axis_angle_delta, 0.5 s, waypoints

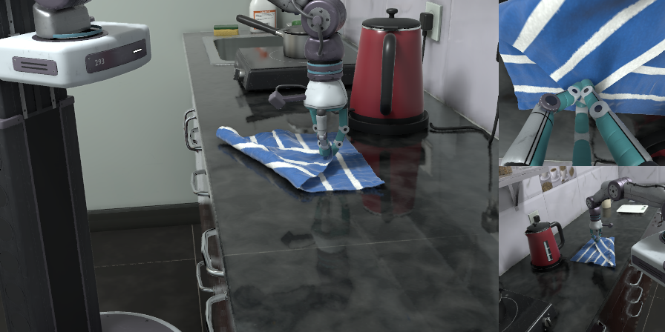R 572 58 42, 4 0 -100, -14 99 0, 0, tips 0 -2 124, 4 2 128, -8 5 126. Camera 948 -949 429, -43 82 -36, 89 46 -2

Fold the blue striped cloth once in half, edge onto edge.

position: 0.8 0.1 -0.1; rotation: 0.09 -0.26 -0.96 2.8; gripper: 4.6; thumb: 0.0 2.4 -1.7; index: -3.8 -2.2 -3.2; middle: 3.3 -1.9 -3.0
